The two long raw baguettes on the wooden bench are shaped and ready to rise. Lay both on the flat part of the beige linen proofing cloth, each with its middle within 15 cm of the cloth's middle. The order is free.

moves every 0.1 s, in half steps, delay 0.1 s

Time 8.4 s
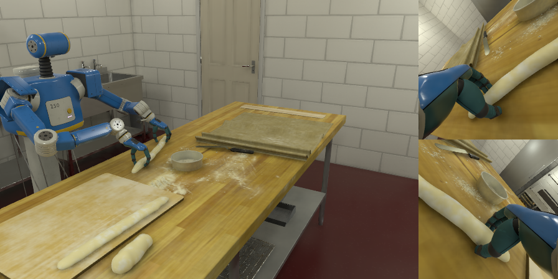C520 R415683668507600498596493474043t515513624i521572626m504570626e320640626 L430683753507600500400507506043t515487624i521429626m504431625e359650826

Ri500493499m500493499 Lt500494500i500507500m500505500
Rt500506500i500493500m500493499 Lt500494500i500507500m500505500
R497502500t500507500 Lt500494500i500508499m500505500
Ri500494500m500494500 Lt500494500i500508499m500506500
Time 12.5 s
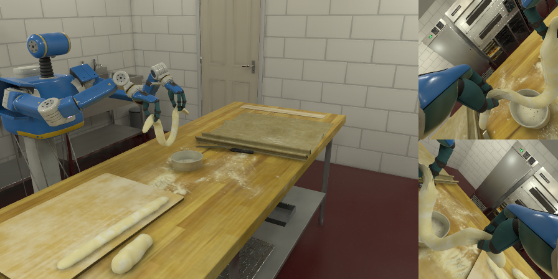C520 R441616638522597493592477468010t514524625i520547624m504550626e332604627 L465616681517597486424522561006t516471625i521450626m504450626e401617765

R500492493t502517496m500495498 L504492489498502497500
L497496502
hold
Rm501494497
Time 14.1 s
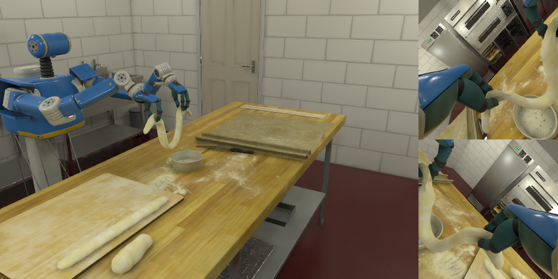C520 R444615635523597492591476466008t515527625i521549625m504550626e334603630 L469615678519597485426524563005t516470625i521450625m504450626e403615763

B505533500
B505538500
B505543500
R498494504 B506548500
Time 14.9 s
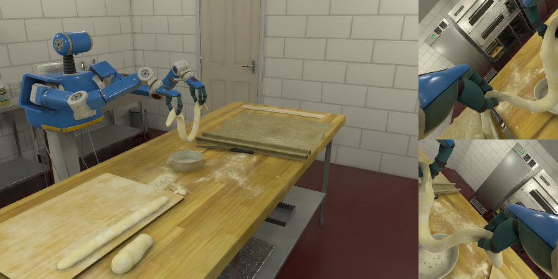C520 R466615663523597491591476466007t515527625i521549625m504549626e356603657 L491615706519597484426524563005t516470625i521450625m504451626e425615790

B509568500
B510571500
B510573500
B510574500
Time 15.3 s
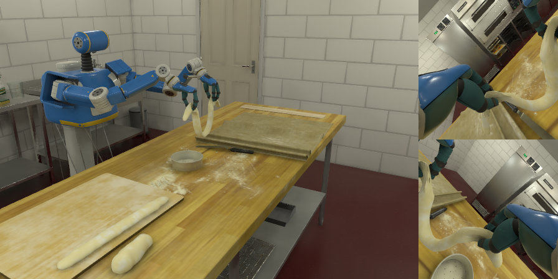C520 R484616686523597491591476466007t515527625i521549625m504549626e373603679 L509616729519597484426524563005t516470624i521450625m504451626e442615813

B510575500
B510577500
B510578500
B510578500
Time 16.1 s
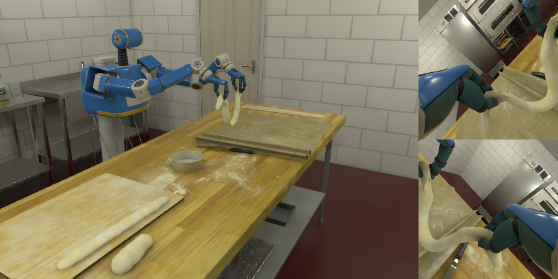C520 R523616736522597491591476466007t515527625i521549625m504549626e412603729 L548616779518597484426524563004t516470624i521450625m504451626e481615862

B509569500
B509566500
B508563500
B508559500
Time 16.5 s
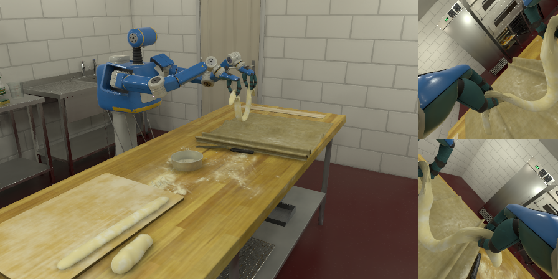C520 R541616759522597491591476466007t515527625i521549625m504549626e430603752 L566616802518597484426524563004t516470624i521450625m504451626e499615885

B508556500
B507550500
B506545500
B505540500
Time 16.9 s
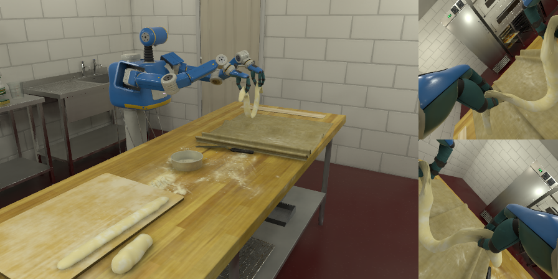C520 R556616778522597491591476466006t515527625i521549625m504549626e445603770 L581616821518597484426524563004t516470624i521450625m504451626e514615904

B505535500
B504530500
B503524500
B502517500
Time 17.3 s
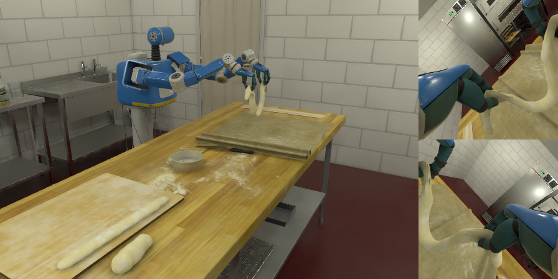C520 R565616790522597491591476466006t515528625i521549625m504549626e454603782 L590616832518597484426524563004t516470624i521450625m504451626e523615915

B502511500
B501506500
hold
hold
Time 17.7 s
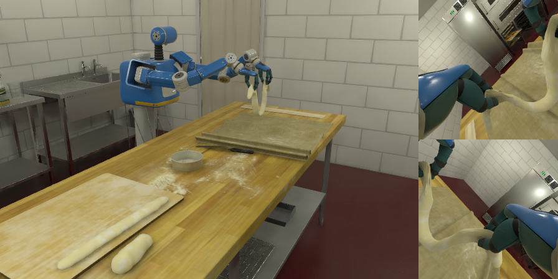C520 R568616794522597491591476466006t515528625i521549625m504549626e457603786 L593616837518597484426524563004t516469624i521451625m504451626e526615920

hold
hold
hold
hold
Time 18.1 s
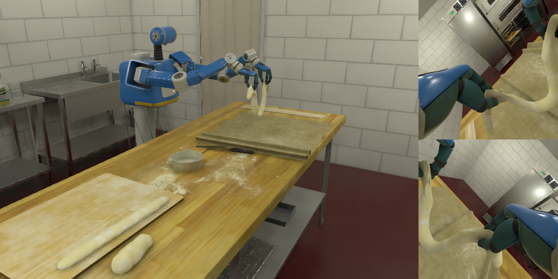C520 R568616793523597491591476466006t515528625i521549625m504549626e457603786 L593615836519597484426524563004t516469624i521451625m504451626e526615920

hold
R486524488 L502524513
R477554472 L509554528
R469584458 L518584544
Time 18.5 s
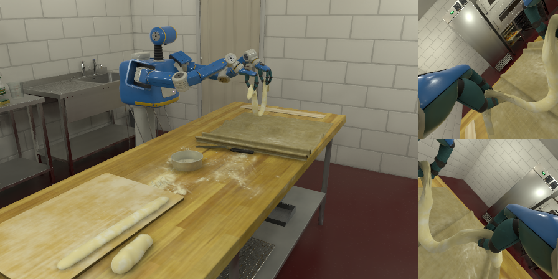C520 R568617793523597491591476466006t515528624i521549625m504549626e457604786 L593617837519597484426524563004t516469624i521451625m504451626e526616921

R468590454 L524592549
R464596449 L528598557
R461594444 L529596558
R458594441 L530592560
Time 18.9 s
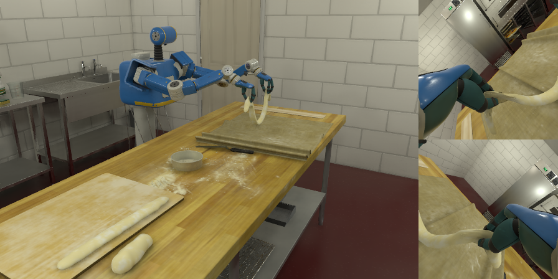C520 R562635785522597491591476466006t515528624i521549625m504549625e449616779 L598635846518597484426524563004t516469624i521451625m504451626e524627929

R460592443e452546473 L529590558
R464596445 L528594554
R470596453500498500500 L524598545
R481602474 L512604526
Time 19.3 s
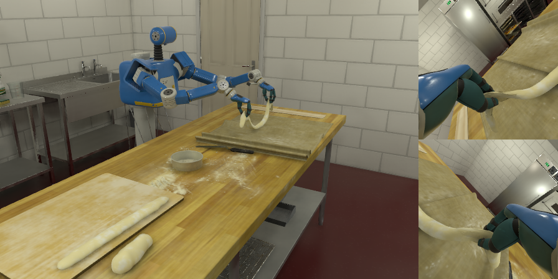C520 R556654773523597491591476466006t515528624i521549625m504549625e440626773 L605654858518597484426524563004t516469624i521451625m504451626e521635937

R492598493 L500600507
R501584512 L490584490
R505568516 L488566487
R505550516 L488550487
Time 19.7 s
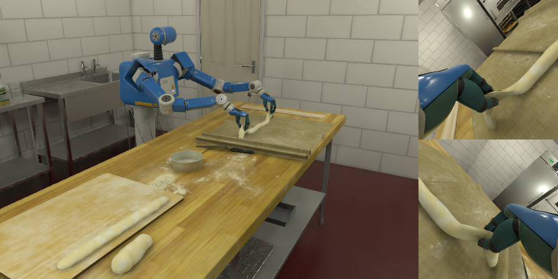C520 R554674770523597492591476467006t515528624i521549625m504549626e437635775 L606674860518597484426524563004t516469624i521451625m504450626e517642937

R504538512 L490538487
R503520508 L494522492
R501512504 Lm501505497
hold
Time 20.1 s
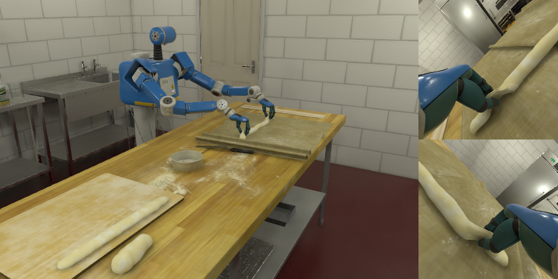C520 R555681773523597491591475467006t515528624i521549625m504550626e438638778 L605681858519597484426525563004t516469624i521451625m504450626e515645935

hold
hold
Rt502511497i500495498m500498498 Lt500490497i500505498m500502498
Rt501501499i501509501m500510500 Lt499500499i501491501m499490500
Rt501491500i500522502m500519500 Lt499511500i501477501m499480500
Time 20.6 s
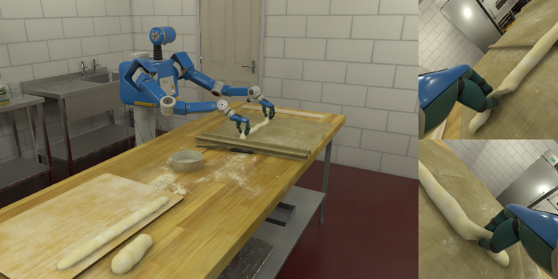C520 R555681773523597491591475467006t514528624i521549625m504550626e438638778 L605681858519597484426525563004t516470624i521451625m505450626e515645935

Rt501486501i499524501m501522500 Lt499515500i500475500m500477500
Rt500487501i499522499 Li500479499
Rt500493500i500511498m500511499 Lt500509500i500490499m500489499
Rt500494500i500505499 Lt500508501i500496500m500494500
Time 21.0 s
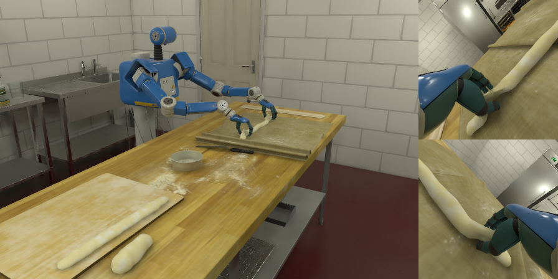C520 R555682773523597492591476467038t515520624i521573626m504572626e438639778 L605682858518597484426524563038t515479624i521426626m504428626e515646935

Rt500495500 Lt500507500
R497498500t500496500 Lt500505500
Rt500496500 Lt500504500
R497490500 L497488500
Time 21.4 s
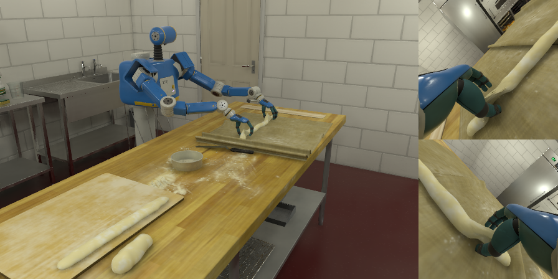C520 R555682773523597491591476467047t515516624i521578625m504578625e438639778 L605682858518597484426524563049t515485624i521422625m504422625e515645935

R496474501 L496472501
R494450502t500499500e499478486 L494450502t500501500
R491430504t500502500 L491430502t500498500
R485418496501502502500 L484418489501498502500t500497500
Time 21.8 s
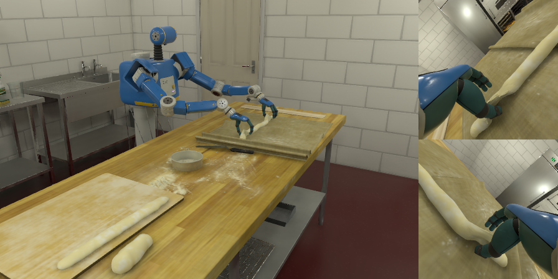C520 R555678773522597491591476467050t515513624i521578625m504578625e438637777 L605678858518597484426524563051t515488624i521422626m504422625e516645936

R480412480502506503500t500502500 L476412465504496505500
R473422460503510508500 L468420437505494506500
R468440444506514511500 L460438410507492510500
R466458435507516512500 L456456398508490511500
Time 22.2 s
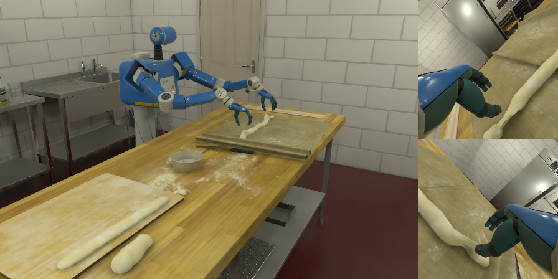C520 R552662770520598492590478463048t515515624i521578625m504578625e436630772 L601663853516598486424521562049t515485624i521422626m504422625e519639933

R467464432507516512500 L455462394508488511500e511458404
R469468436507516512500 L459464401507488510500e506454408
R470468443506514511500 L462466409507490510500
R475474454504512509500 L468474427506492508500
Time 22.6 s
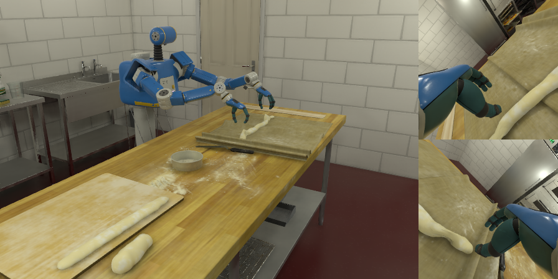C520 R545656757511599495587488453048t515515624i521578625m504578625e435624769 L593655833510599492419512557049t515485624i521422626m504422625e521632916

R481480464502510506500 L474480442505494506500
R488486477501506504500 L482486463
R493490490 L491490482
L497496500500500500500
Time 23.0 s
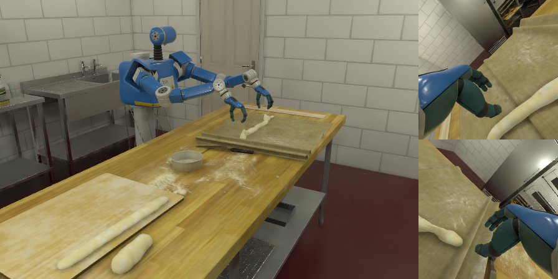C520 R542652749506600496584493447048t515515624i521578625m504578625e435620768 L588652820505600496416506553049t515485624i521422626m504422625e520625903

hold
R498496504500502500500
hold
R498498501500500500500
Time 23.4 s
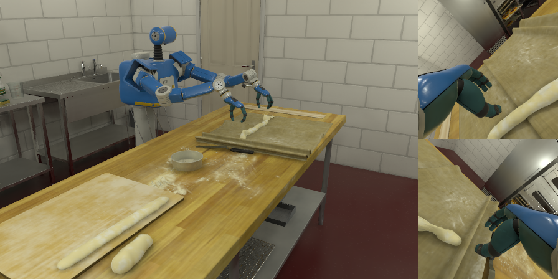C520 R541652749506600496584493446048t515515624i521578625m504578625e435620768 L588651820505600496416506553049t515485624i521422626m504422625e520625903

hold
hold
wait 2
R498496504
R499496506 L498496504
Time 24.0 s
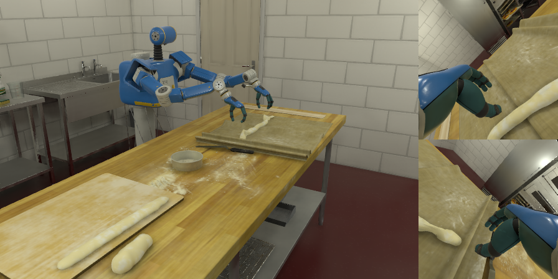C520 R541652749505600496584493446048t515515624i521578625m504578625e435620768 L588651820505600496416506553049t515485624i521422626m504422625e520625903

hold
hold
hold
hold
B500498500
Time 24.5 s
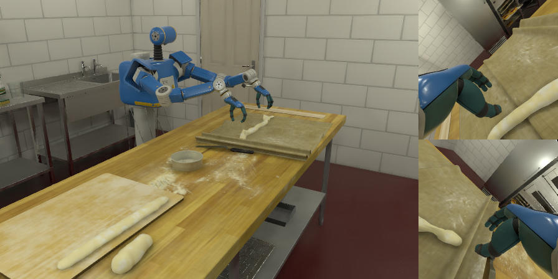C520 R542652749505600496584493446048t515515624i521578625m504578625e435620768 L588651820505600496416506553049t515485624i521422626m504422625e520625903

B500494500
B500489500
B500485500
B500481500
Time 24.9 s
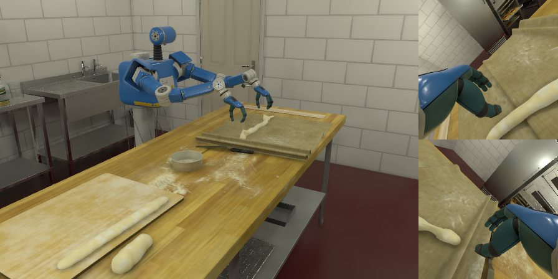C520 R541651748505600496584493446048t515515624i521578625m504578625e434620766 L587652818505600496416506553049t515485624i521422626m504422625e519625901

B500476500
B500472500
R496498498 B501467500
B501464500
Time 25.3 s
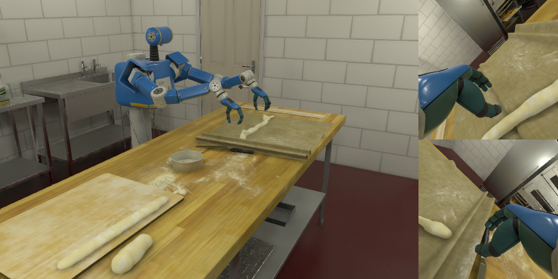C520 R535651738505600496584493446048t515515624i521578625m504578625e429620758 L581651809505600496416506553049t515485624i521422626m504422625e514625893

B500460500
B500456500
B500452501
B501448501
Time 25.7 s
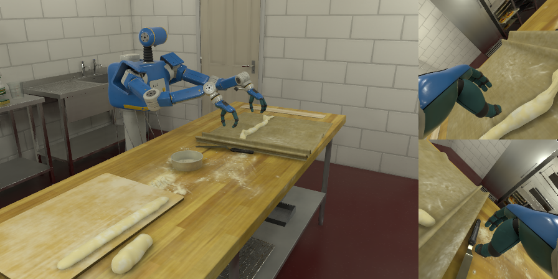C520 R527652724505600496584493446048t515515624i521578625m504578625e421620744 L573651794505600496416506553049t515485624i521422626m504422625e506625879

B500445500
B500442500
B500439500
B501437500
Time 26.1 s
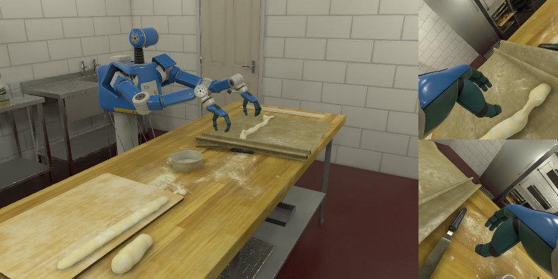C520 R515652704505600496584494446048t515515624i521578625m504578625e410620725 L561651774505600496416506553049t515485624i521422626m504422625e495625860

B501433500
B501430500
B500429500
B500427500
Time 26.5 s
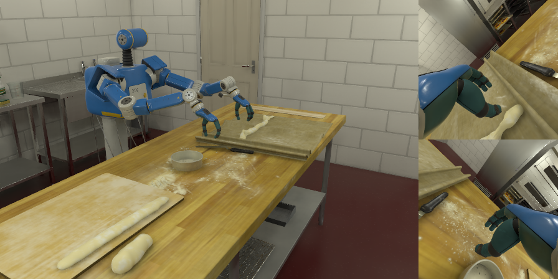C520 R502652680505600496584493446048t515515624i521578625m504578625e397620701 L548651750505600496416506553049t515485624i521422626m504422625e481625836

B501426500
B501423500
B501423500
B500421500
